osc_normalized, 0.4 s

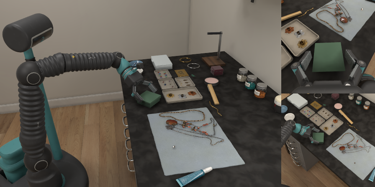R 402 424 32, 80 -3 -60, -4 -100 0, 96. Camera 996 -375 616, -54 68 -49, 80 60 -5

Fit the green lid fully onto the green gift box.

[-0.052, 0.001, 0.196, 0.000, 0.000, 0.000, -1.00]
